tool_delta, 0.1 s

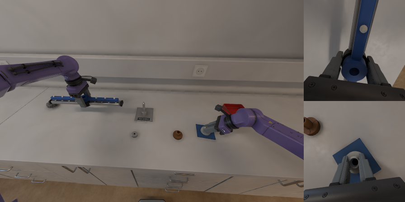R 320 536 353, -44 85 30, 57 0 82, 24. L -374 416 452, 0 100 0, -6 0 -100, 54. Base. Camera 572, 0 67 74, 100 0 0

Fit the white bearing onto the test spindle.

R516500479500500500476 L500500498500500500490 B500500500
